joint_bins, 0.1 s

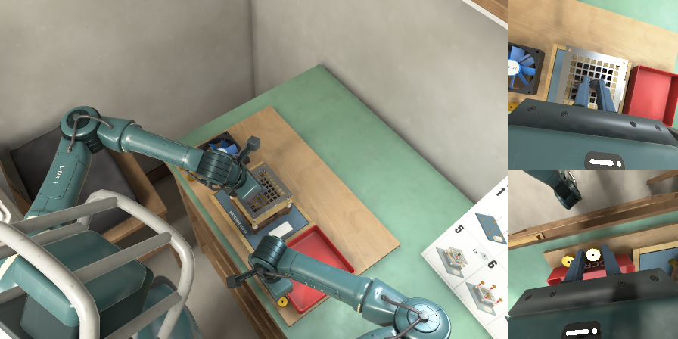R joints 91 39 -106 129 -99 77 -64, 319 -116 830, 0 0 -100, 43 90 0, 32. L joints 94 27 -93 109 -113 72 61, 494 16 939, 45 -21 -86, -42 -91 1, 15. Torso joints 334. Base. Camera 39 -272 1854, 45 30 -84, 51 -86 -3

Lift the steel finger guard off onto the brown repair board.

130 129 130 129 132 130 128 73 128 128 129 123 130 126 123 0 128 128 128 128
